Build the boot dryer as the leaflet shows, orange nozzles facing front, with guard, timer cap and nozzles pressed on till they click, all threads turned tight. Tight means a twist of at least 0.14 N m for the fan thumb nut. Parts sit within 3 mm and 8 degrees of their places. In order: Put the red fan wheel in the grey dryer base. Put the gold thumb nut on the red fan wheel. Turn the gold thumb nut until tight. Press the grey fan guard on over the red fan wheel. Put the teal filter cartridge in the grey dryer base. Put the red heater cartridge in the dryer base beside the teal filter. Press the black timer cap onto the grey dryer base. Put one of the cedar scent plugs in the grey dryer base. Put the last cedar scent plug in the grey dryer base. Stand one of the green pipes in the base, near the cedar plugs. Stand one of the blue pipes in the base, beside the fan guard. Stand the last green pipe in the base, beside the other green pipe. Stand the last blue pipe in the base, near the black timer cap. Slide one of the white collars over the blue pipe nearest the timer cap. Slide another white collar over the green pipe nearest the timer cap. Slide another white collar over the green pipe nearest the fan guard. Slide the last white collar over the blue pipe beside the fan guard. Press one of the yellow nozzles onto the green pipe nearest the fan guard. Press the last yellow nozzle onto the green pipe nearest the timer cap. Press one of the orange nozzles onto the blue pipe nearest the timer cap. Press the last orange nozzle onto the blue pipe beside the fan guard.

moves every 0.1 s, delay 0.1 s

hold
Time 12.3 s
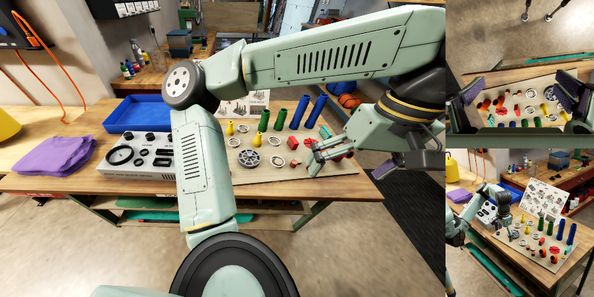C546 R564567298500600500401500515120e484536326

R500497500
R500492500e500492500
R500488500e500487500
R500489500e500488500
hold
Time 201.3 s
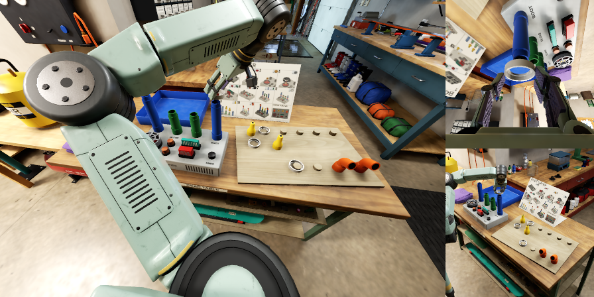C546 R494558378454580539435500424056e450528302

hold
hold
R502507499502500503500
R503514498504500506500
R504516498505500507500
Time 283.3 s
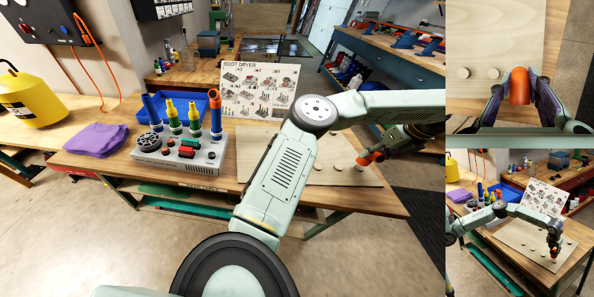C546 R632598345501596527600499498032e544549323

R451472510e453482515
R450475510499501501500
R449475510500501501500
R449476510
R449476510499501501500
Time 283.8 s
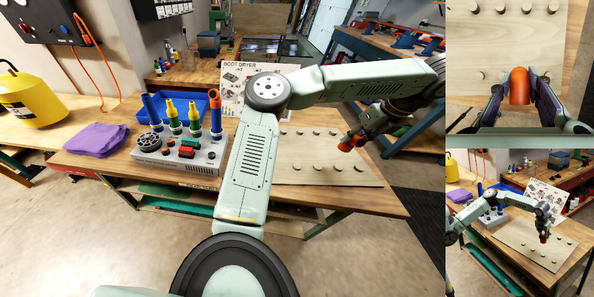C546 R609586349502596527600499496032e518541329

R448475510499501501500
R448475510
R448475511500501500500
R449476510
R449476510499502501500
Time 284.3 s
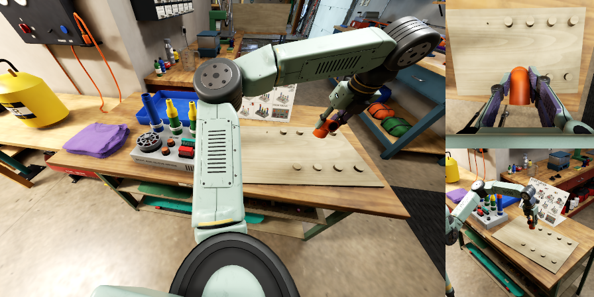C546 R582574354502596526600499494032e493535327

R448475510e459498491
R449476511500501501500
R448476511500501500500
R450476510
R450476510500501501500
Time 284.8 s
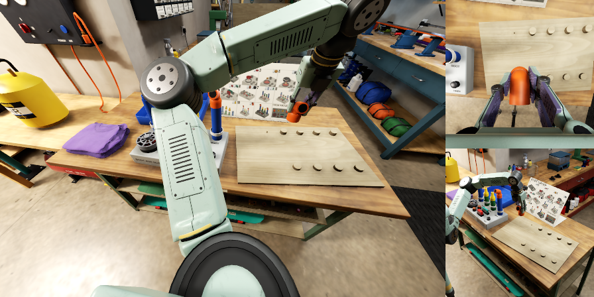C546 R552559360503597526600499491032e472534321

R449476510500502501500
R449475510
R448475510500501500500e474502486
R449476510500501501500
R450477510500501501500
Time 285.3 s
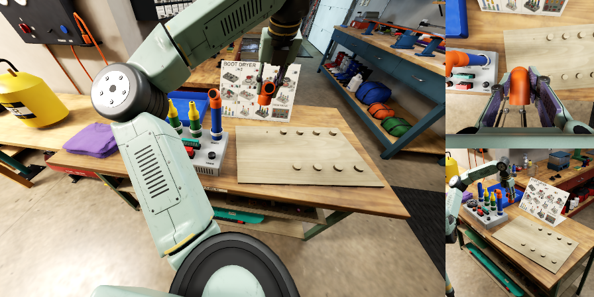C546 R528548365503597526599500489032e457534313

R449476510500501501500
R447478510500501500500
R448482510500501500500
R446487511500501501500
R446493511500502501500
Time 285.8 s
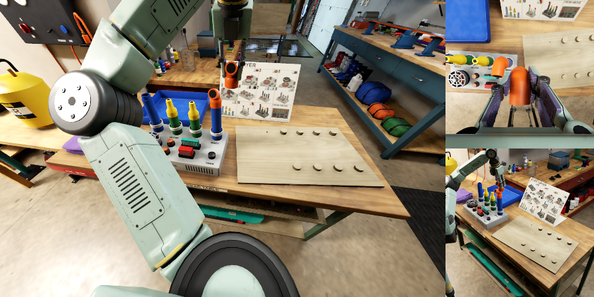C546 R501538370504597526599500486032e447534305

R444499512e481503483
R443504511500501500500e481501479
R444507510500501500500e482504481
R446510510
R445512511500501501500
